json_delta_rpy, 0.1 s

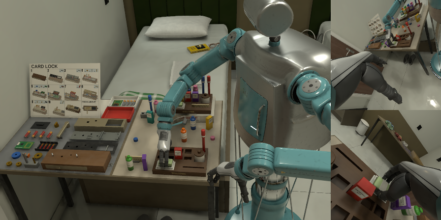R 466 -109 851, 10 3 -99, 47 88 8, 32, tips 15 22 124, 23 69 125, 6 69 125. L 376 305 1045, 0 0 -100, -47 88 0, 96, tips 15 12 123, 21 -106 124, 4 -106 125. Base. Camera 728 971 1854, -21 -80 -55, -95 31 -9

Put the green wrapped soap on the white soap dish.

{"right": {"position": {"x": 1.2, "y": 0.4, "z": -1.9}, "rotation": {"roll": -0.4, "pitch": 1.4, "yaw": 0.0}, "grip": 0.18}}
